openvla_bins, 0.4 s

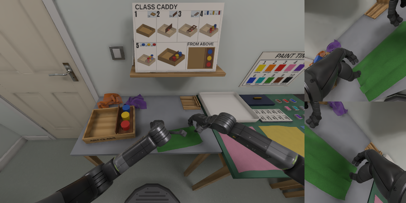R 256 161 658, -1 70 72, -33 -68 66, 29, tips 15 25 124, 24 69 125, 6 68 125, -10 40 66, -21 39 59. L 45 189 630, 0 69 72, 0 72 -69, 28, tips 15 -25 125, 24 -69 125, 6 -68 126, -10 -40 66, -22 -39 60. Base. Head 0 42. Camera 612, 0 -72 -70

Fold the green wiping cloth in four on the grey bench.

128 137 133 128 128 128 77 128 128 128 128 128 128 128 128 128 128 128 128 128 128 128 128 137 132 128 128 126 75 128 128 128 128 128 128 128 128 128 128 128 128 128 128 128 128 128 128 128 128
